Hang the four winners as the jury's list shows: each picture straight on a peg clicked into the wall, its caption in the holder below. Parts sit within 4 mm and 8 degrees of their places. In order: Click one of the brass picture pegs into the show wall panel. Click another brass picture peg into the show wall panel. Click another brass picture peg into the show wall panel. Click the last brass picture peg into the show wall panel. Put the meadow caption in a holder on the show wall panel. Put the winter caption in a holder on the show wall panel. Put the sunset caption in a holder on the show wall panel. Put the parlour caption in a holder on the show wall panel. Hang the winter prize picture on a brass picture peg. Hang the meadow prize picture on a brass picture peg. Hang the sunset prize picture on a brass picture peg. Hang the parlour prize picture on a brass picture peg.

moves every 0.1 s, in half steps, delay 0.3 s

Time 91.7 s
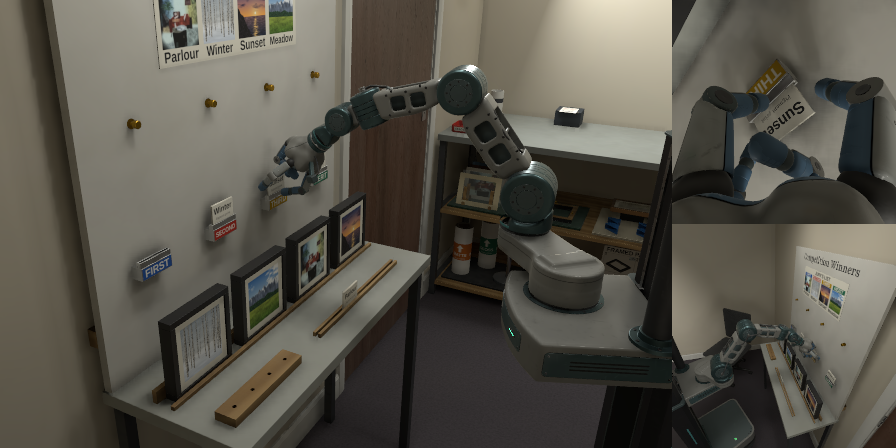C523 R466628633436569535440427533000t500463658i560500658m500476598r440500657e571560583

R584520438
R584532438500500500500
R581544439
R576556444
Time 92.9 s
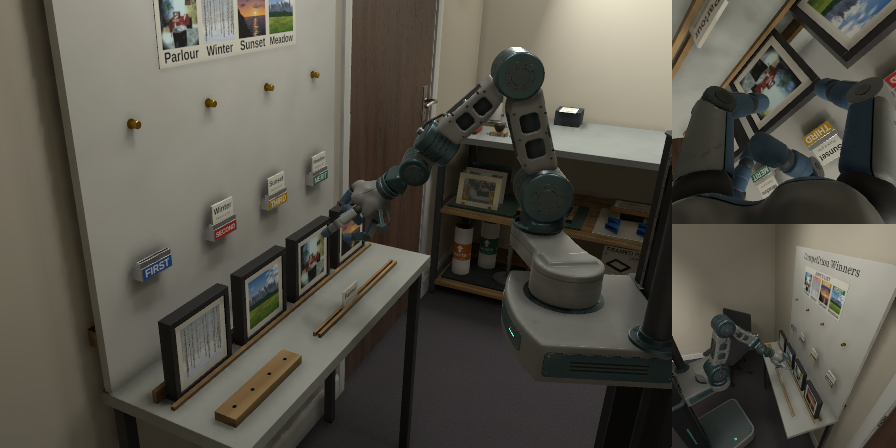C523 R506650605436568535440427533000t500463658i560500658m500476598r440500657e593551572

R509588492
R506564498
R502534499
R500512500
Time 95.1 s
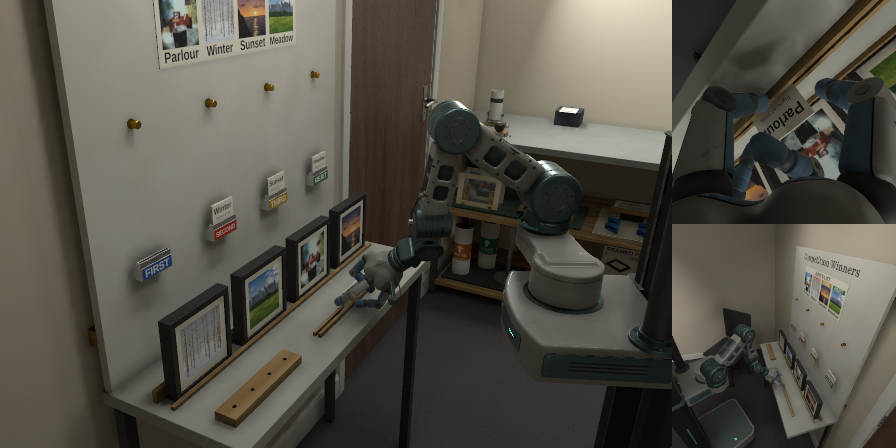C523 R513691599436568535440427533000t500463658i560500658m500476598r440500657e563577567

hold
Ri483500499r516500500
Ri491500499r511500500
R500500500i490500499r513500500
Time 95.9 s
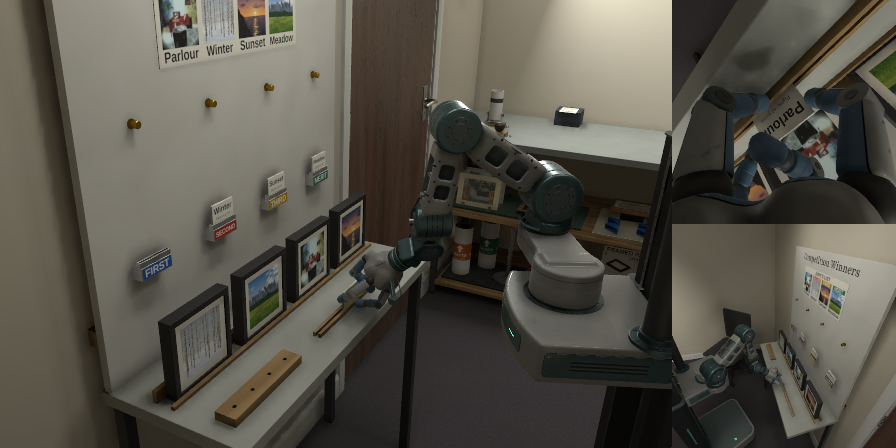C523 R513691599436568535440427533000t500463658i545500659m500476598r455500659e563577567

R500482500
R500458500
R498434501
R496418502e567432509
R490404498e589430505
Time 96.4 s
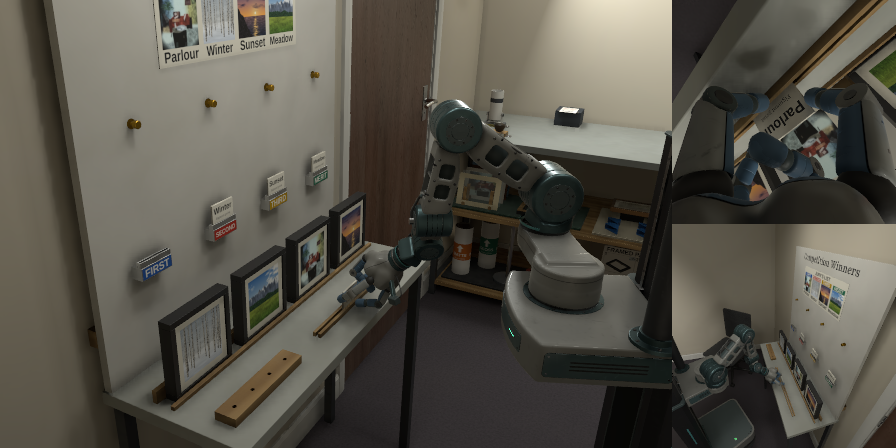C523 R513690599436568535440427533000t500463658i545500659m500476598r455500660e564576567

R482398488e593434499
R461406471
R444420454
R431430445
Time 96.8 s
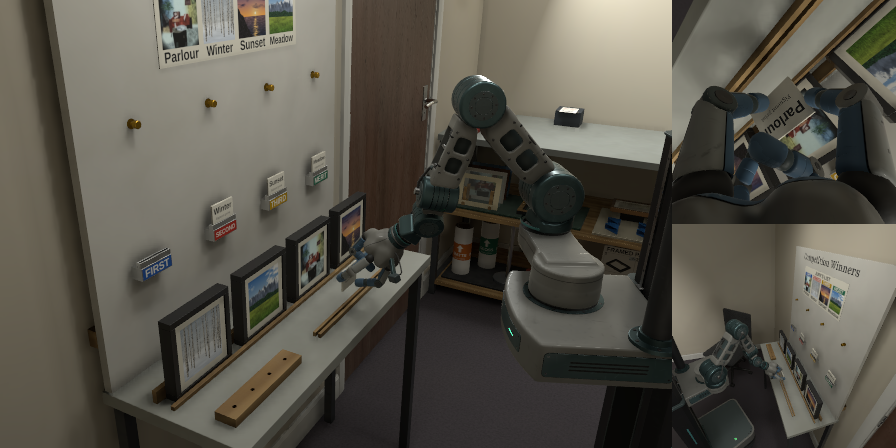C523 R513673599436568535440427533000t500463658i545500659m500476598r455500660e578562569

R429436441
R429438441
R427438442
R427438442
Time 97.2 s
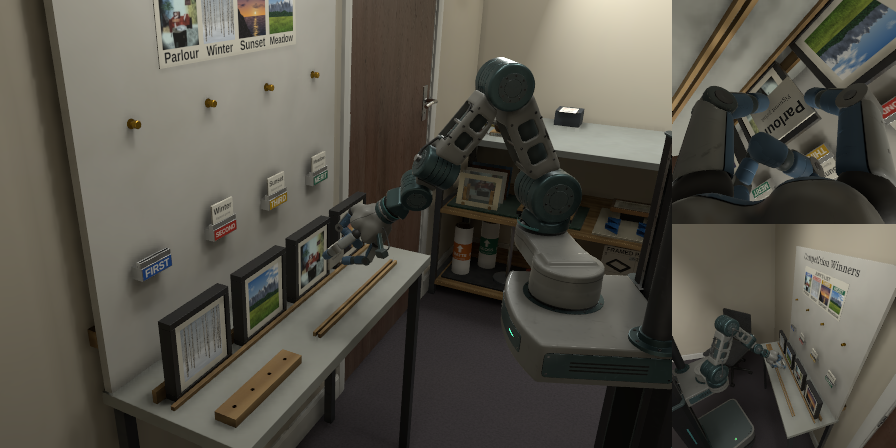C523 R501654589436568535440427533000t500463658i545500659m500476598r455500660e586554564

R428438439
R427440440
R425442441
R421448442
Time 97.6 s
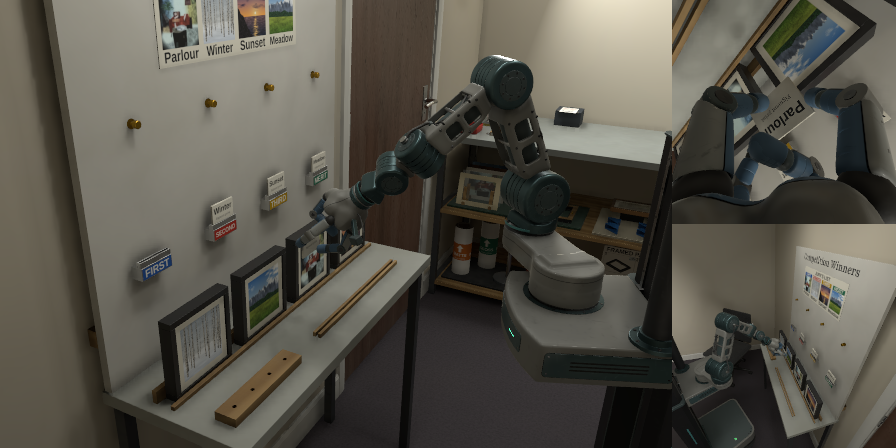C523 R486641577436569535440427533000t500463658i545500659m500476598r455500660e581553560

R417452444
R411462444
R407468444
R406474447
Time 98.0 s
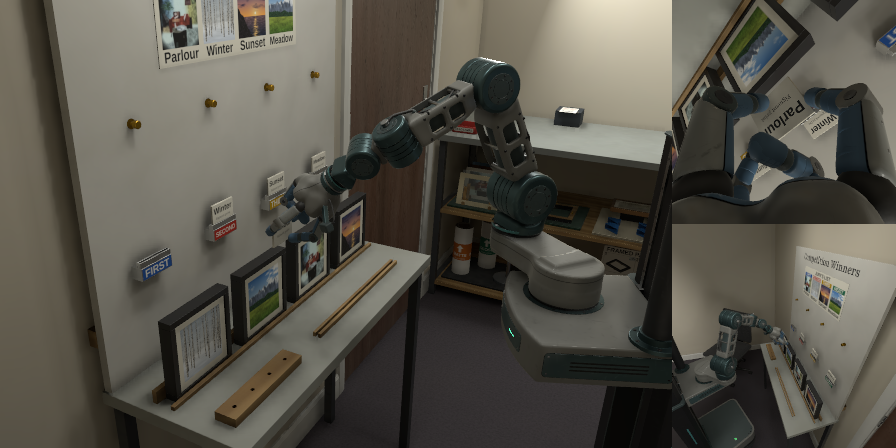C523 R472630566436569535440427533000t500463658i545500659m500476598r455500660e574554555

R404478448
R403480450
R402480448
R402480448
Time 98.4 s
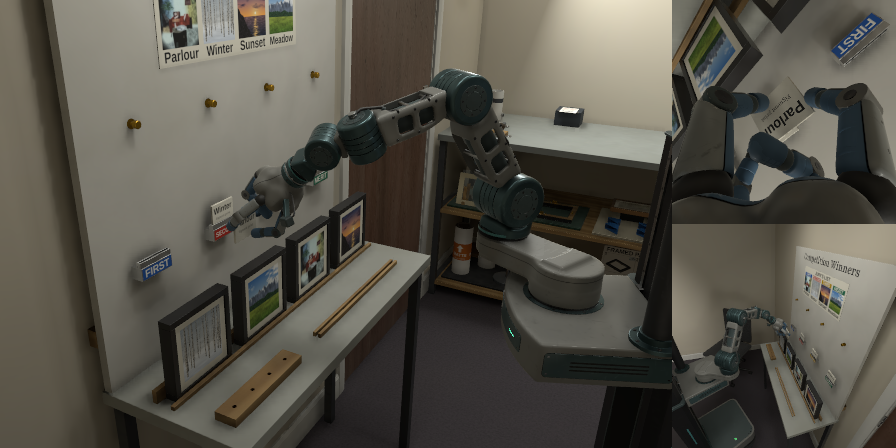C523 R453623554437569535440428533000t500463658i545500659m500476598r455500660e558558546

R404480449
R405480451
R411484455
R429502472
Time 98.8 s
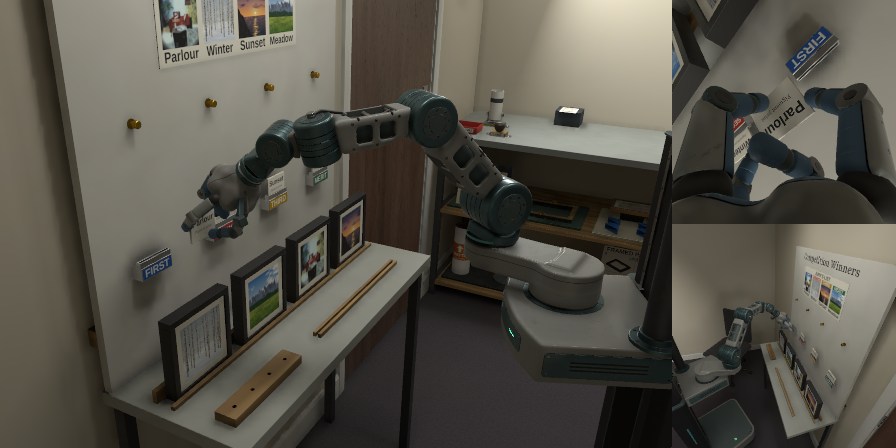C523 R432619543437569535439428533000t500463658i545500659m500476598r455500660e540567534

R453522492
R475534507
R487536505
R494524501
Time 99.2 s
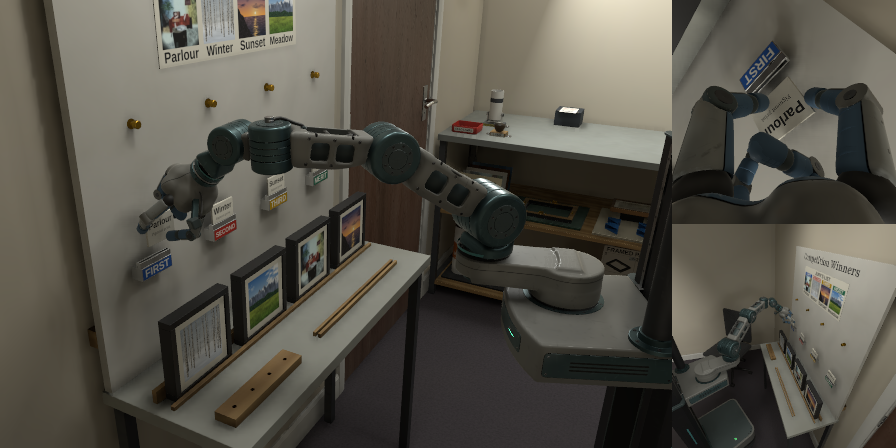C523 R414617534437569535439428533000t500463658i545500659m500476598r455500660e523579519

hold
hold
hold
hold
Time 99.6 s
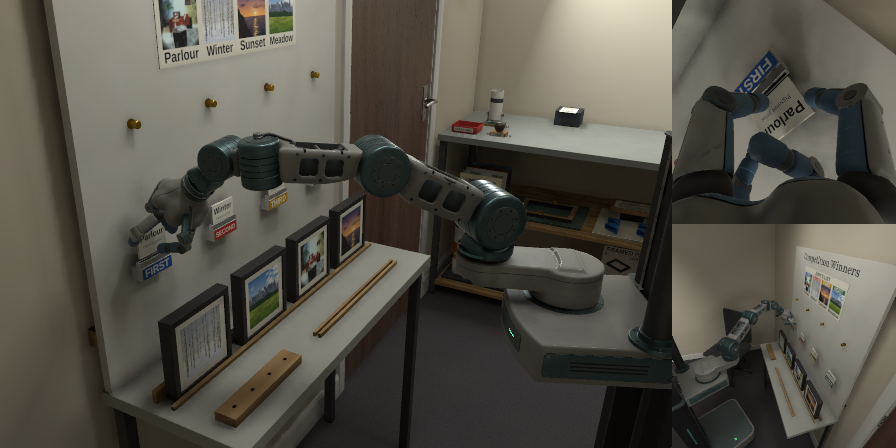C523 R411624535436568535440427533000t500463658i545500659m500476598r455500660e520584519

R500502500
R502504499503502501500
R502506499
R501506497
R501508502
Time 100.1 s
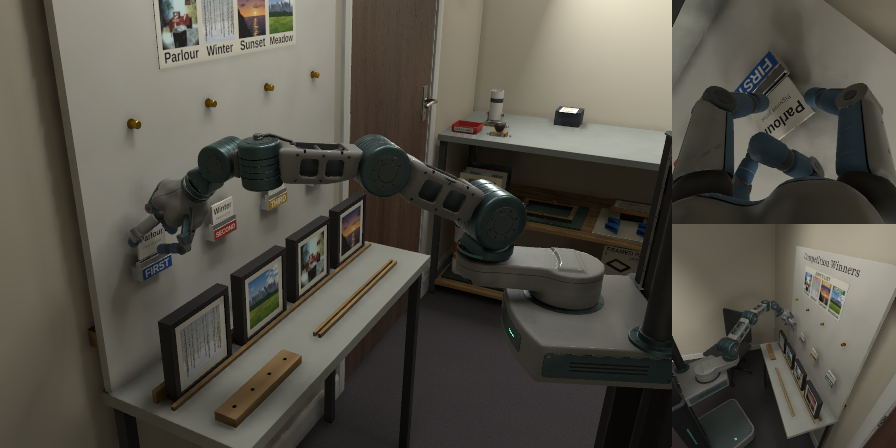C523 R411624535436568535440427533000t500463658i545500659m500476598r455500660e520583519

R499508503
R500508500
R500508500
R501510502
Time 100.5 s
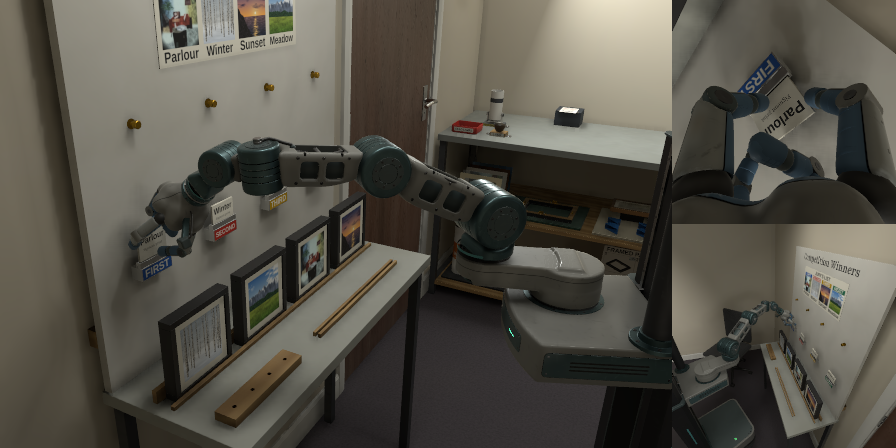C523 R411625535436568537441426532000t500463658i545500659m500476598r455500660e520584519

R501512502
R500508500e497512503
Re496510500
R500500500
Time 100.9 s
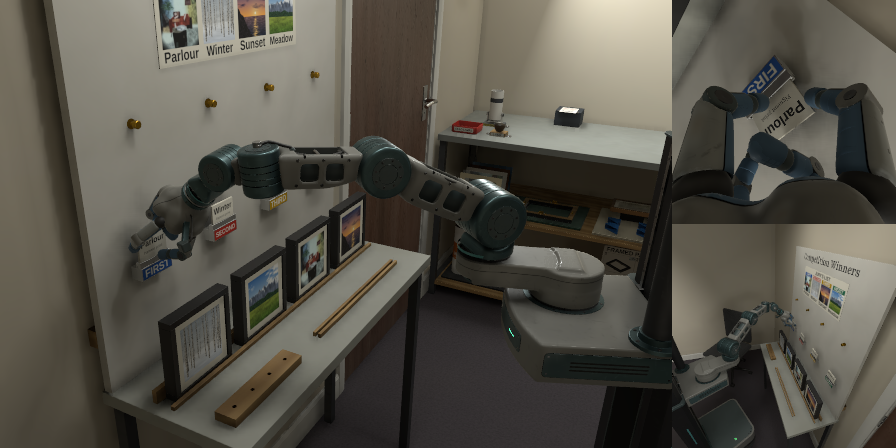C523 R411627535436568537441426532000t500463658i545500659m500476598r455500660e520584519

hold
hold
Ri513500500r487500500
Ri519500500r480500500
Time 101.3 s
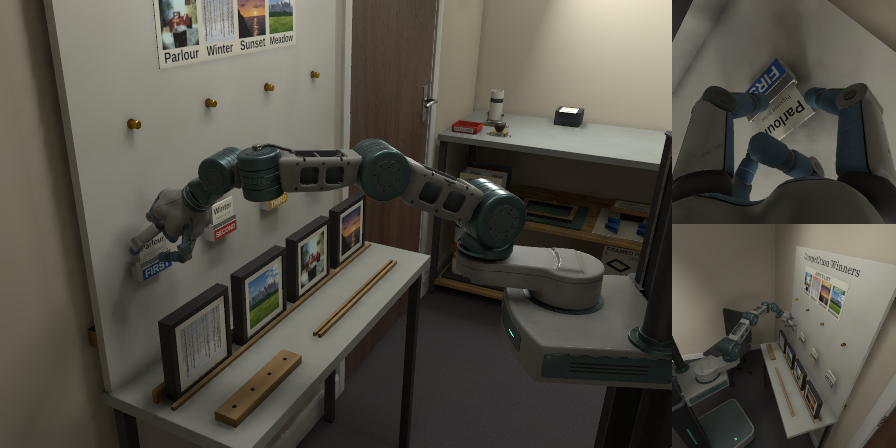C523 R411628535436568537441426532000t500463658i545500659m500476598r455500660e520585519

Ri522500500r478500500
Ri512500499r488500499
R500500500i501500499r499500498
Ri495500499r504500498
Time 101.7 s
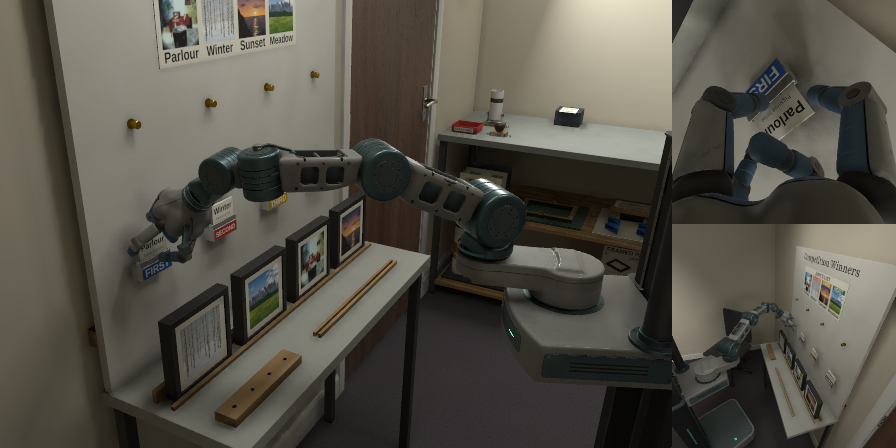C523 R411628535436568537441426532000t500463658i558500659m500476598r443500660e520585519

Rr504500499
hold
hold
hold
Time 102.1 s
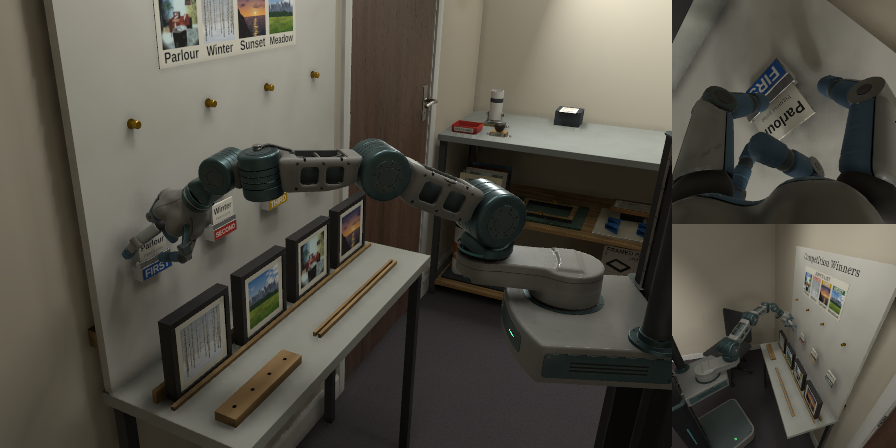C523 R411628535436568537441426532000t500463658i562500658m500476598r438500658e520586519

hold
hold
hold
R519478490t500502496i515500501m500506507r485500500
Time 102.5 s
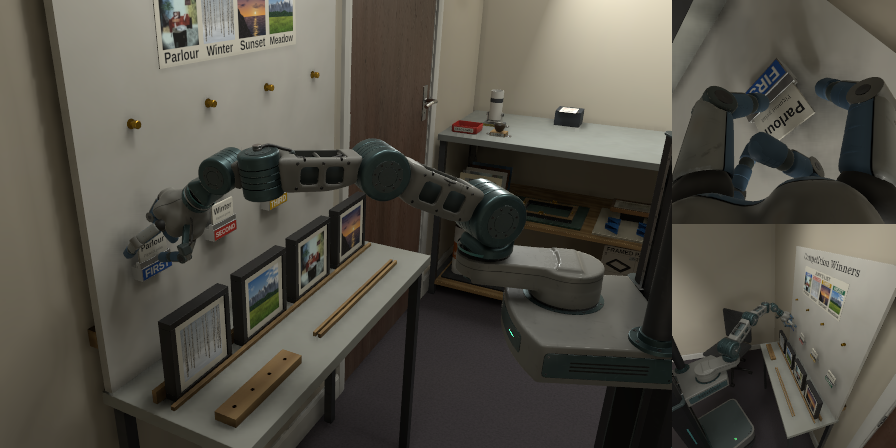C523 R411628535436568537441426532000t500463658i560500658m500476598r439500658e520586519

R539462479501502502500t500506481i561500482m500530523r439500482
R551472472507500512500t500506472i555500485m500551528r446500485
R553502471512500523500i542500482m500545522r458500482
R552524474516500528500t500501488i517500489m500527509r483500489
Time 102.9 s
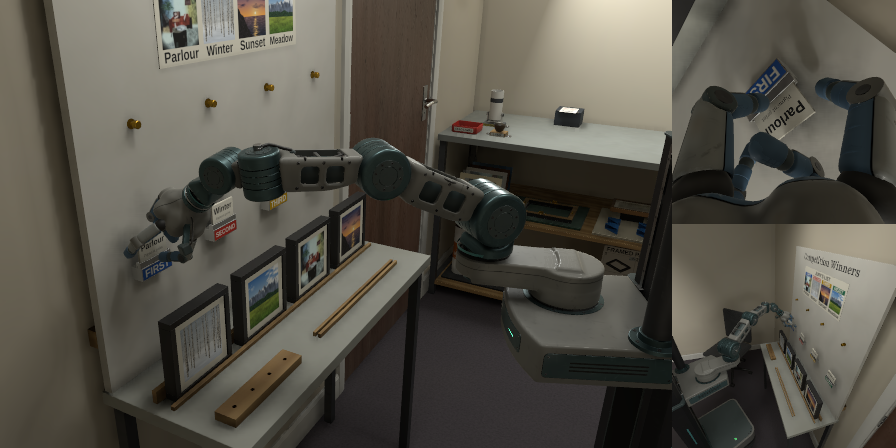C523 R413626534436567537441426532000t500465655i569500659m500479602r431500659e524581519

R550532474517500530500t500500496i508500493m500512502r491500493
R545536472518498532500
R544538475518498532500i502500498
R544540475518500532500
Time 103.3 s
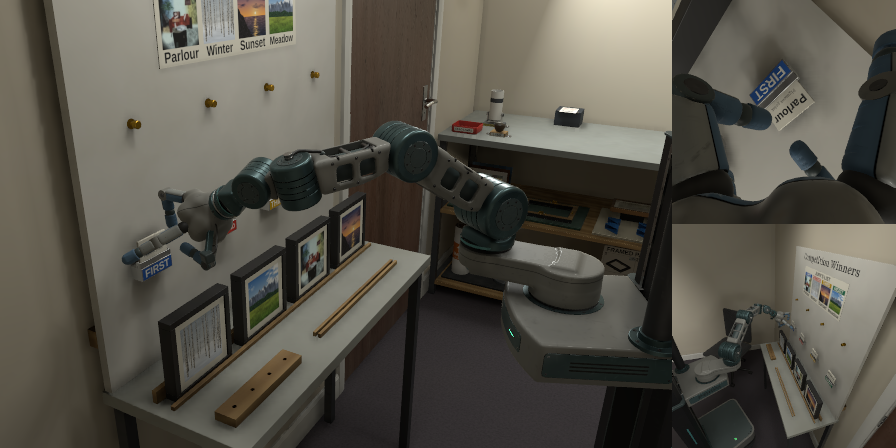C523 R424626528426552542454415525036t500470629i621500641m500526628r378500640e535577520

R543546473517500530500e514562461
R541564474517500530500
R538582482517500530500
R528594484515500526500
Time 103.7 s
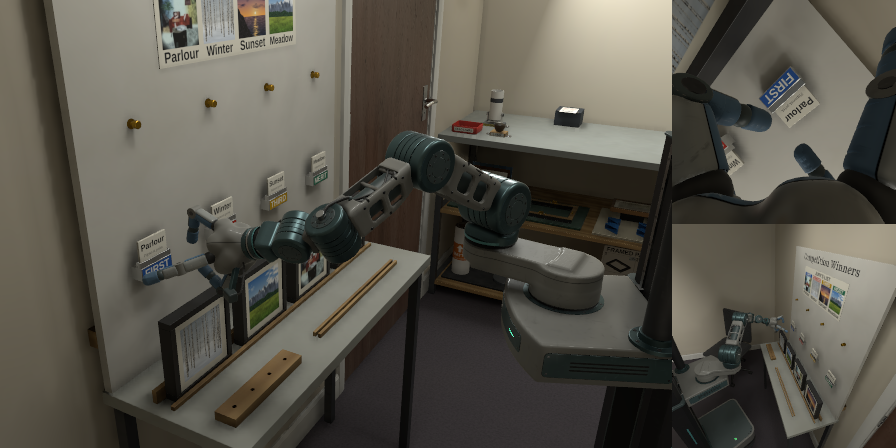C523 R432632524417532546472405515040t500470628i624500638m500529628r376500638e539582516

R515594489511500521500
R499576503
R488556507502500504500
R488530507
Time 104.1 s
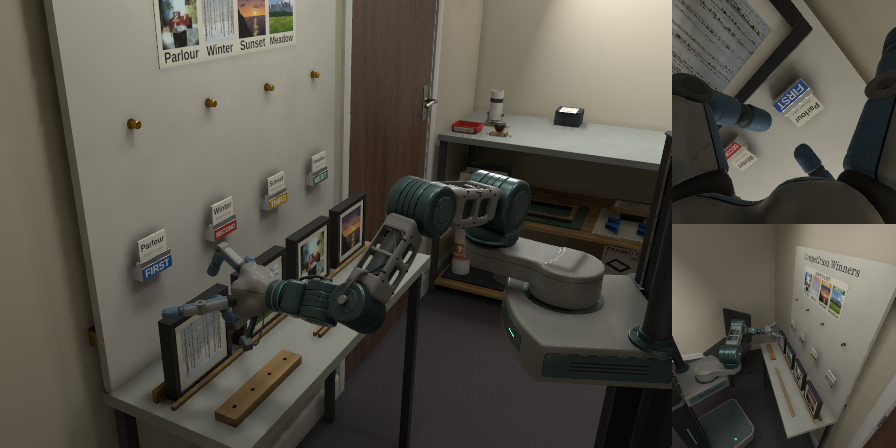C523 R439647519413509548492400504040t500470628i624500638m500529628r376500638e539602506

hold
hold
hold
hold
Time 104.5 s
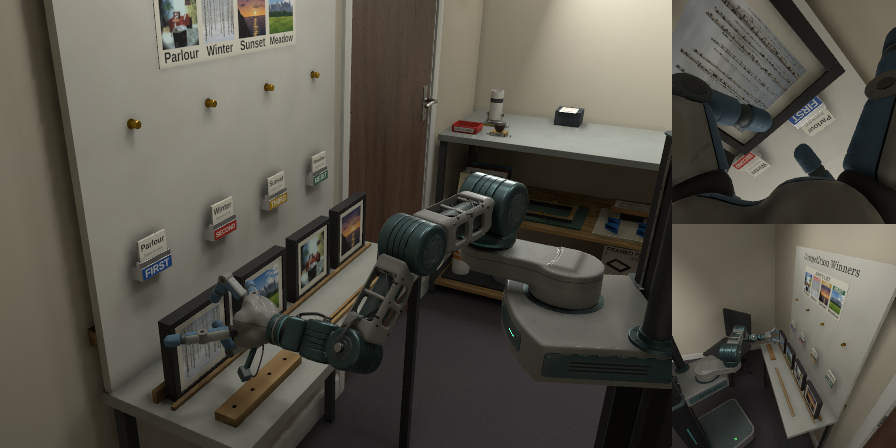C523 R438660520412503548498400502040t500470628i624500638m500529628r376500638e535615503

R484500509t500505500m500495500
R471500519
R466500521t500505500m500495500
R470500517t500505500m500495500
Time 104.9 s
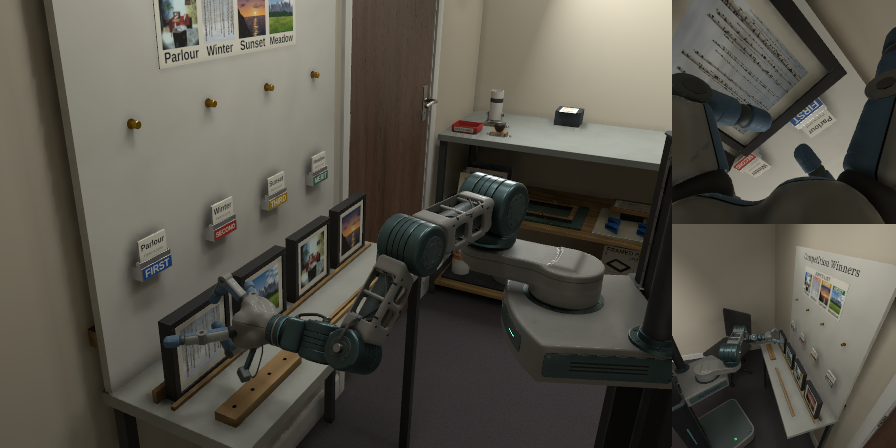C523 R438660520412503548498400502040t500470628i624500638m500529628r376500638e535615503

R479500511t500505500m500495500
R488502507t500505500m500495500
R494500502t500505500m500495500
Rt500505500m500495500
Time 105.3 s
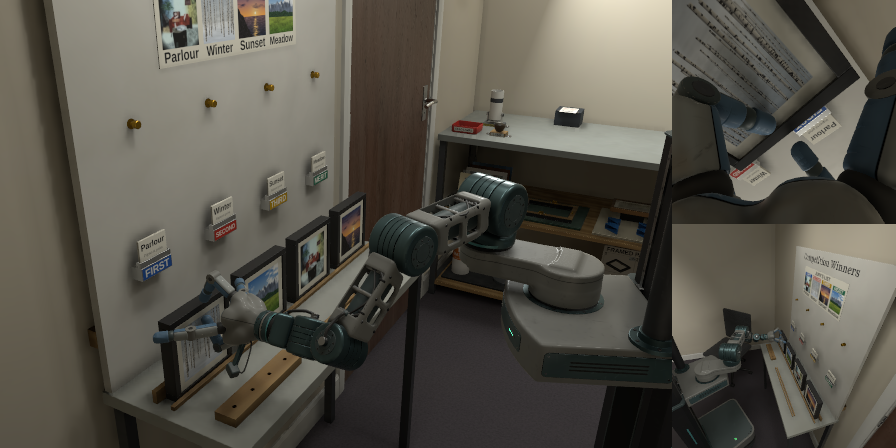C523 R432659524412503548498400502028t500477628i624500638m500524628r376500638e532616505

Rt500505500m500495500
Rt500505500m500495500
Rt500505500m500495500
Rt500505500m500497500
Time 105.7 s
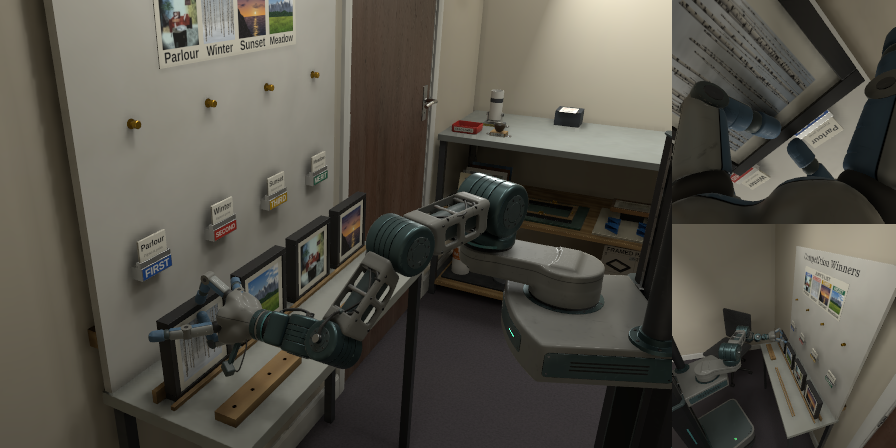C523 R430660525412503548498400502015t500483628i624500638m500518628r376500638e531617506

Rt500505500m500501500
Rt500502497i499500501m500496496
Rt500504494i495500505m500490491r503500503
Rt500507491i493500506m500485486r506500506
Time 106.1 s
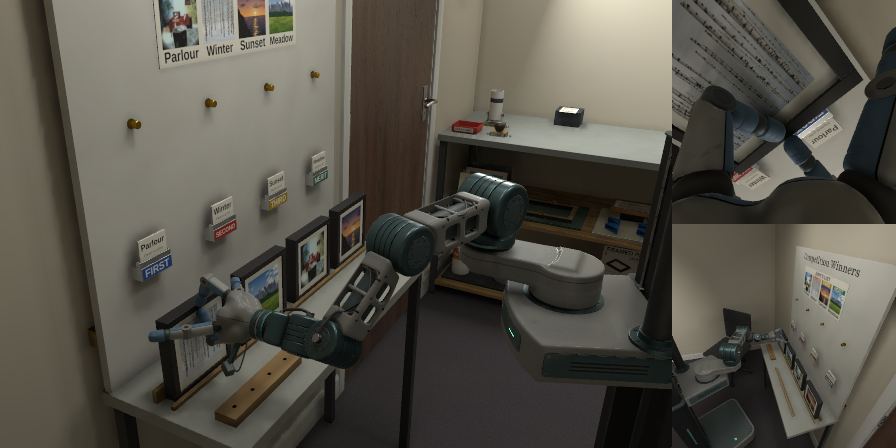C523 R430660525412503548497400502005t500489628i624500638m500513629r376500638e531617506

Rt500508491i493500506m500485486r507500506
Rt500509491i493500505r508500506
Ri493500505r507500506
Ri493500505r507500505
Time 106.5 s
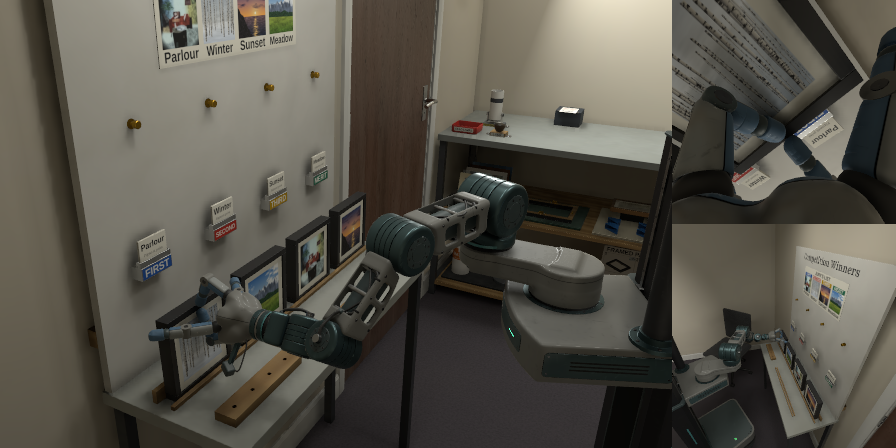C523 R430660525412503548498400502005t500489628i620500641m500513628r379500641e531617506

Ri493500505r507500505
Ri493500505
R501500502i493500504r505500503
hold
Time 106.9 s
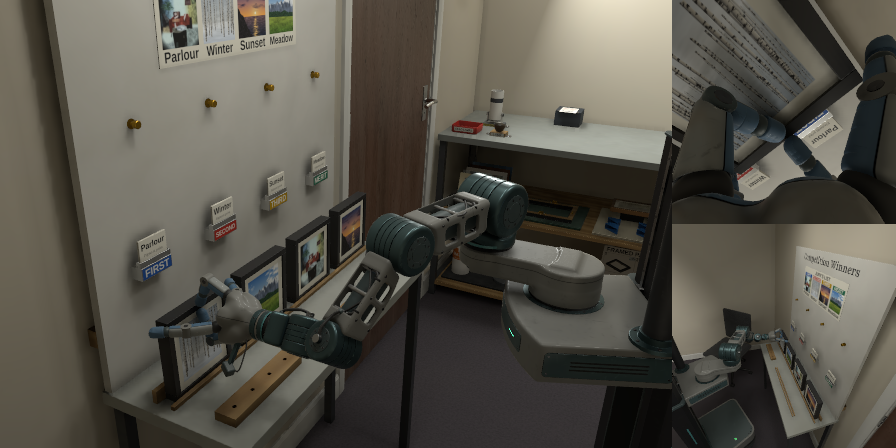C523 R430660524412503548497400502005t500489628i612500648m500513628r387500648e531617506

hold
R501500502i493500504r506500503
hold
Ri492500504r507500504
hold
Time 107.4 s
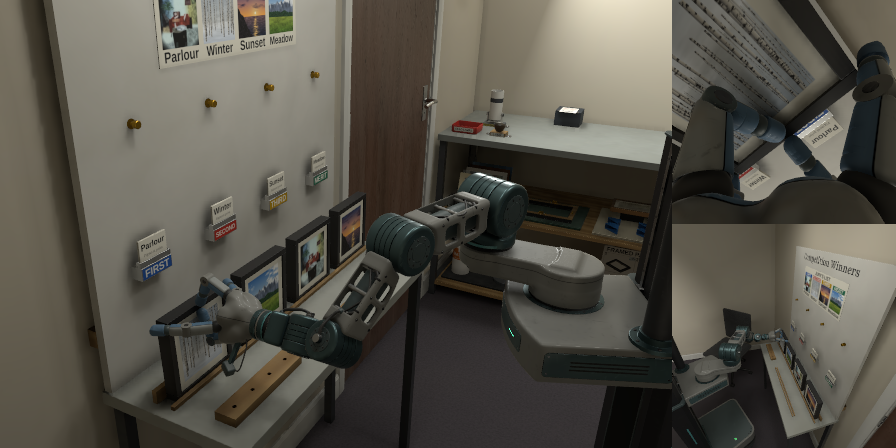C523 R430660525412503548497400502005t500489628i607500651m500513628r391500650e531616506

R500492500i493500504r508500504
R500474500
R500454500
R500442500
R500430500
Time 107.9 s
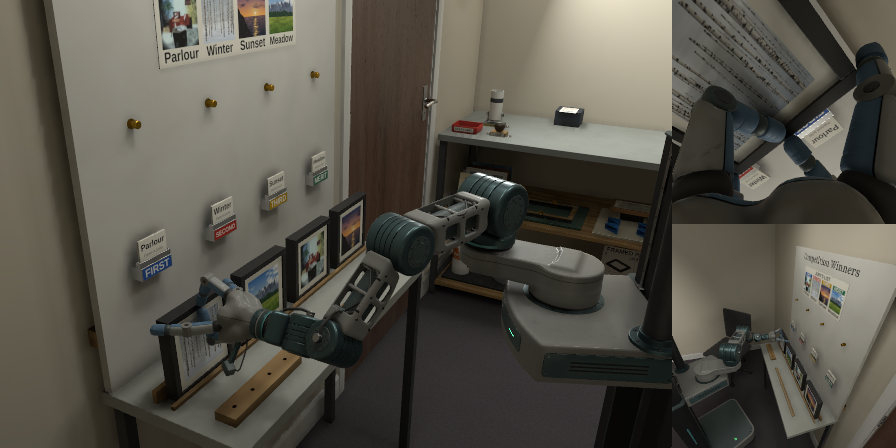C523 R430659525412503548497400502005t500489628i606500651m500513628r392500650e531616506

R499412498
R502400499
R502394499
R501392502e522432521
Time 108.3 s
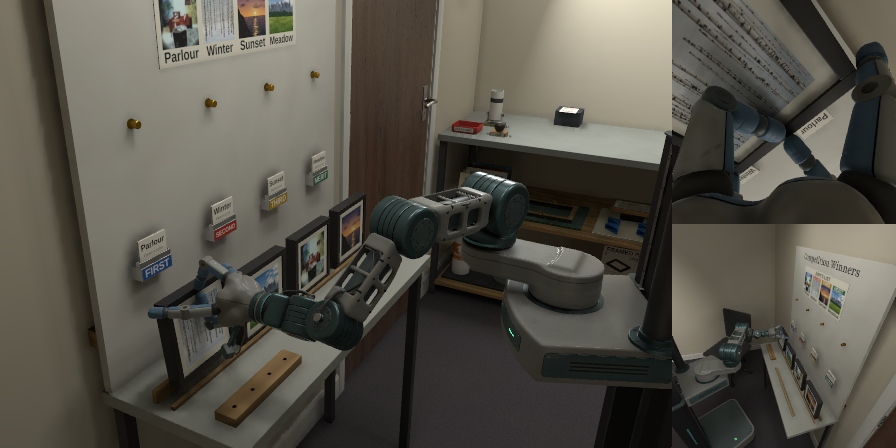C523 R430646525412503548497400502005t500489628i606500651m500513629r394500651e533603509

R500388500e525438524
R504390505e525438524
R507392510501500502500
R514400527m500485483
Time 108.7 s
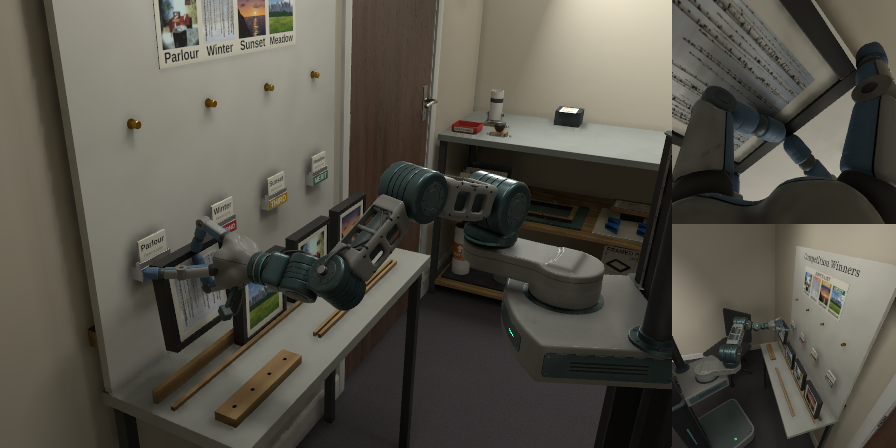C523 R430624525412503548497400502005t500489628i606500651m500513629r394500651e538589513

R521408545501500502500
R531418563502500504500
R535426572
R537430576502500504500
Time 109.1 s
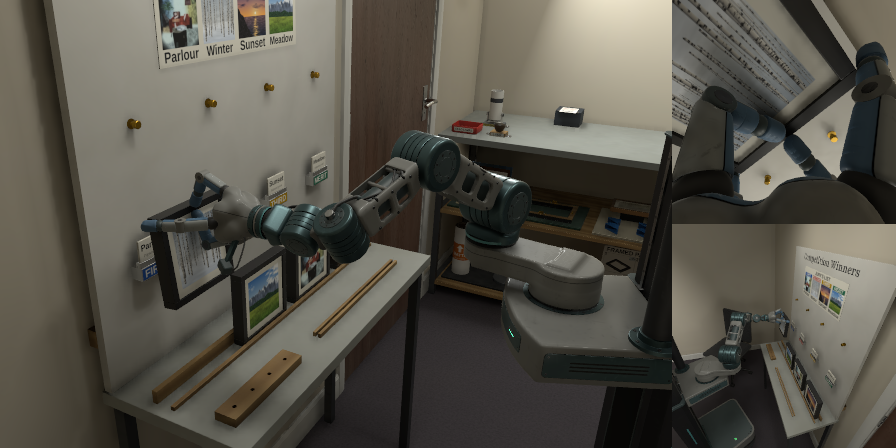C523 R432605527412503548498400501005t500489628i606500651m500513629r394500651e542579517

R537432578
R537434578502500504500
R537432576
R537432576501500502500
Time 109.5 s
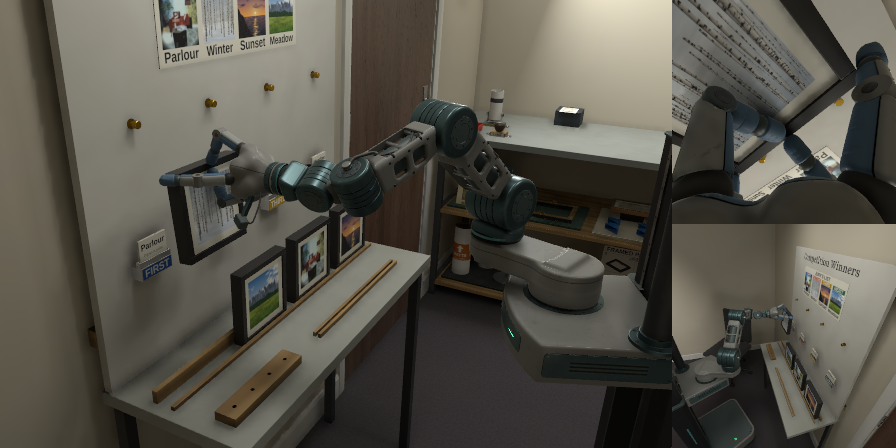C523 R438589541412500548500400500005t500489628i606500651m500513629r394500651e552567530

R537432578501502502500
R536434578502502504500
R531434578
R510440574501500502500
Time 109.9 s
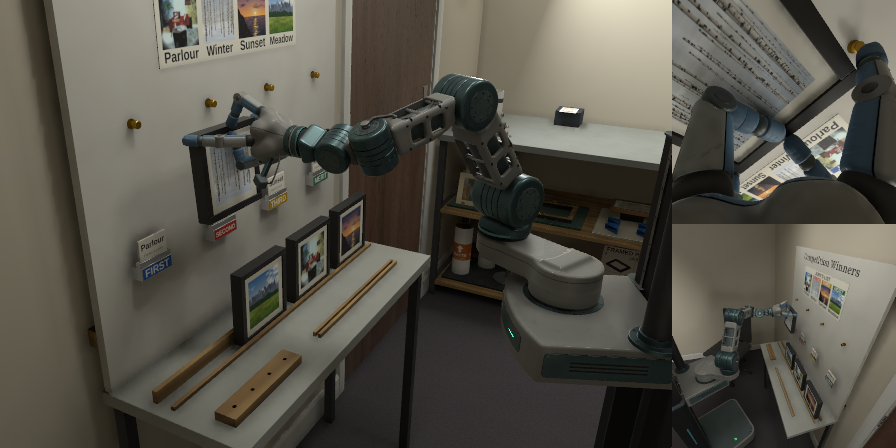C523 R447573560412498548502400499005t500489628i606500651m500513629r394500651e566556546

R476456567
R450474552t500508492
R448488535
R467492519
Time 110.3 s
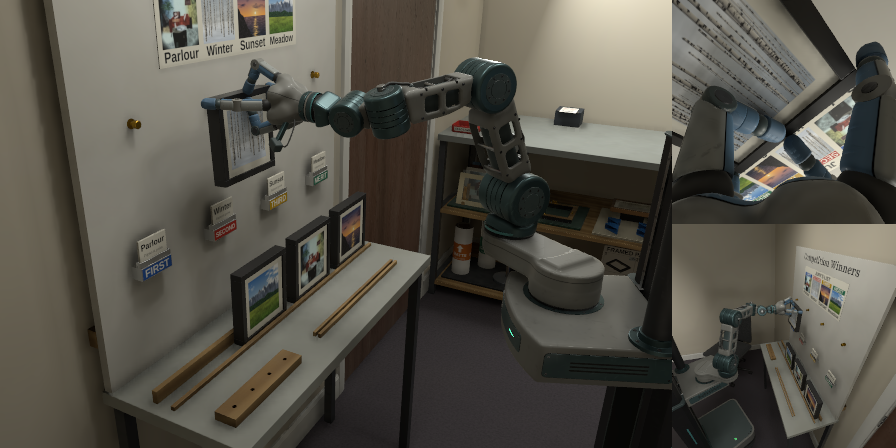C523 R452561574413496548503400498005t500489628i606500651m500513629r394500651e573553554

R486496508
hold
R499500498
hold
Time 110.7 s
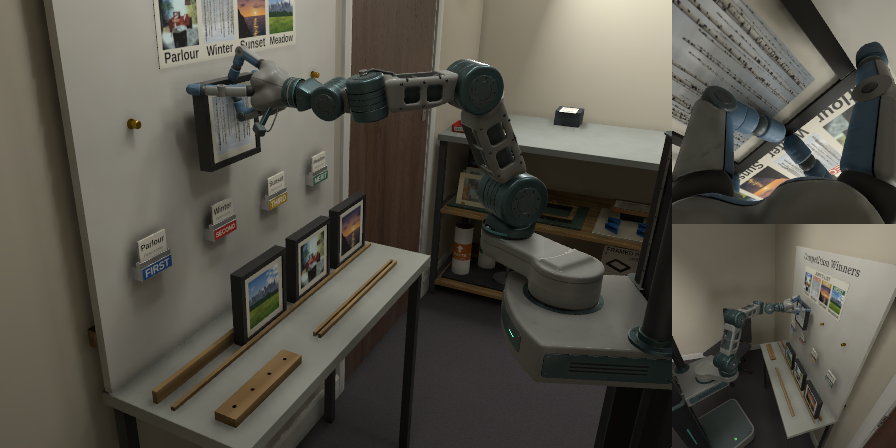C523 R443557582413496549503400498005t500489628i606500651m500513629r394500651e567554556

hold
hold
R501498497
hold
hold
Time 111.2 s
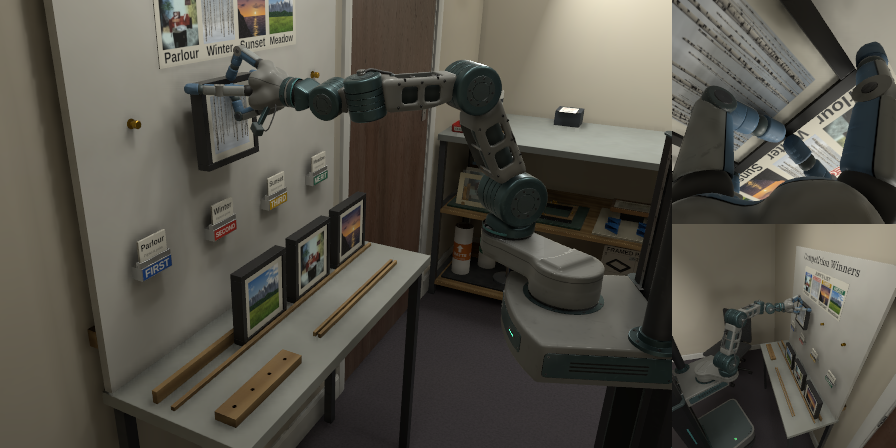C523 R442557582413496548504400498005t500489628i606500651m500513629r394500651e567555555

hold
R492500506502498506500
R481500510506498508500
R476502515505500507500t500508493m500485482
R477500512
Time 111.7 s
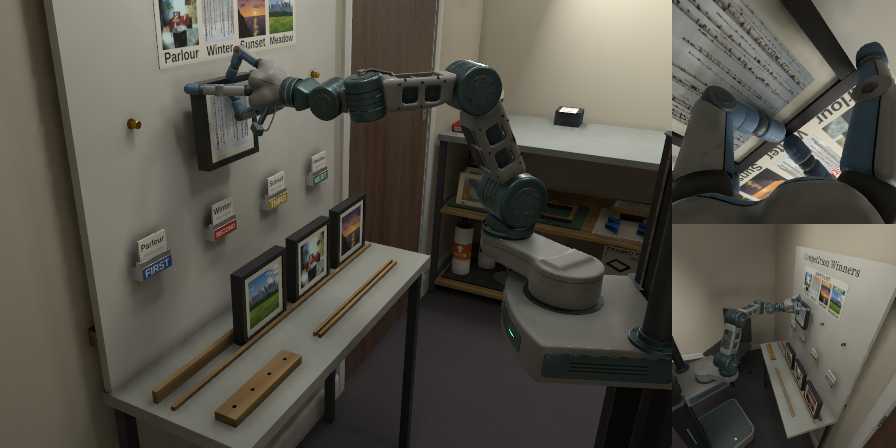C523 R442557582413496548503400498005t500489628i606500651m500513629r394500651e567555555

R482500510
R489500509
R493504505
R496506502
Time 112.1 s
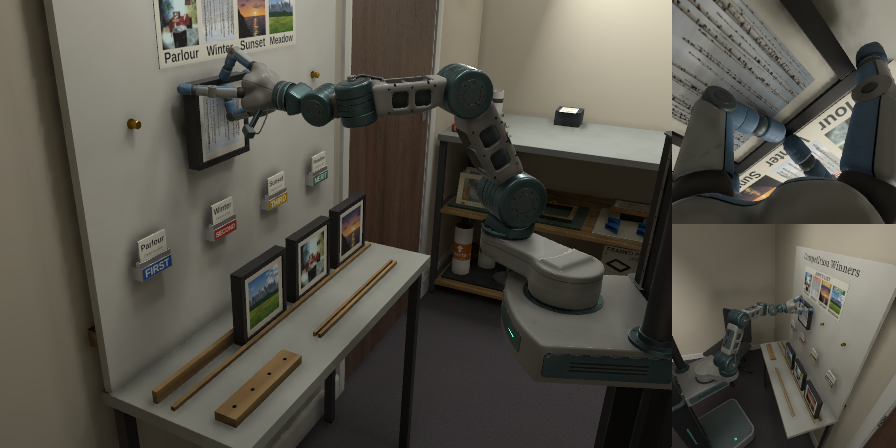C523 R438558584413491548508400496005t500489628i606500651m500513629r394500651e563557556

R498510501
R499516503e500510504
R500518500
R500518500
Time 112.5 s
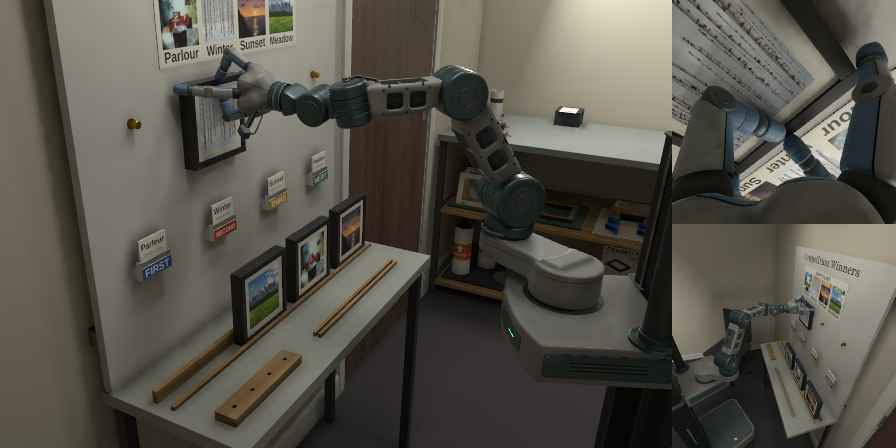C523 R436558586413491548508400496005t500489628i606500651m500513629r394500651e561557556

R499512498
R500510500
hold
Rm500485481
